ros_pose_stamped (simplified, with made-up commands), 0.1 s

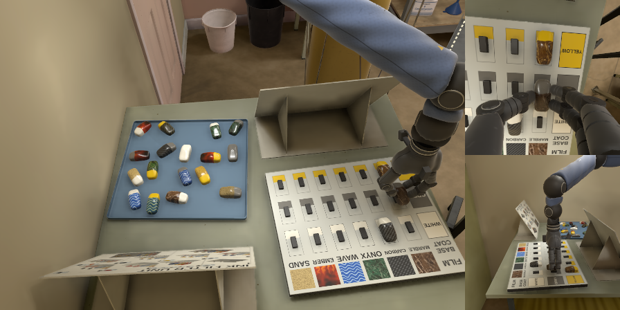R 854 -105 70, -1 5 -100, -9 99 5, 23, tips 0 -23 176, 15 22 178, -15 22 178. Base. Camera 1342 -519 886, -61 -4 -79, 2 100 -6
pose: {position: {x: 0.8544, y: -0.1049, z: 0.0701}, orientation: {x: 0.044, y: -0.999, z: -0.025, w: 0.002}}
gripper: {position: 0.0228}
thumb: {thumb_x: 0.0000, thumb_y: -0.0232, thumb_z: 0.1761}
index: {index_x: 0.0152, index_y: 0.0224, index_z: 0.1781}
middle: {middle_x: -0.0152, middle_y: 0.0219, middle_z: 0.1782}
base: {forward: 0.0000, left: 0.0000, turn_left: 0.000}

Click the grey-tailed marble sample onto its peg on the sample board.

pose: {position: {x: 0.8543, y: -0.1053, z: 0.0690}, orientation: {x: 0.045, y: -0.999, z: -0.025, w: 0.002}}
gripper: {position: 0.0084}
thumb: {thumb_x: 0.0000, thumb_y: 0.0027, thumb_z: 0.1647}
index: {index_x: 0.0152, index_y: 0.0004, index_z: 0.1691}
middle: {middle_x: -0.0152, middle_y: -0.0001, middle_z: 0.1692}
base: {forward: 0.0001, left: 0.0001, turn_left: 0.000}
